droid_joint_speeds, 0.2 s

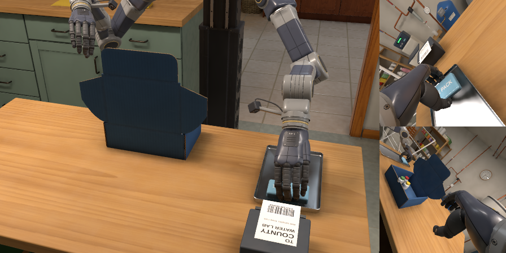R joints 92 46 -57 122 81 -74 -28, 429 -288 203, 45 12 -88, 71 55 44, 58, tips 15 11 124, 21 83 125, 4 84 125, -12 84 122, -27 86 109. L joints 36 54 -45 59 29 -58 -4, 686 348 22, 10 15 -98, -99 7 -9, 52, tips 15 -14 125, 21 -81 126, 4 -81 125, -13 -77 122, -27 -79 109. Torso joints 597. Base. Camera 1502 367 644, -83 -26 -50, -29 96 -1

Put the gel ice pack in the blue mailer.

[0.00, 0.00, 0.00, 0.00, 0.00, 0.00, 0.00, 0.40, 0.000, 0.000, 0.000, 0.000, 0.000, 0.000, 0.000, 0.000, 0.000, 0.000, 0.000, 0.000, 0.000, 0.000, 0.000, 0.00, 0.00, 0.00, 0.00, 0.00, 0.00, 0.00, 0.63, 0.001, -0.042, -0.005, -0.004, 0.036, -0.006, -0.001, 0.026, 0.003, 0.005, 0.013, 0.000, 0.000, 0.013, 0.000, 0.000, 0.000, 0.000, 0.00]
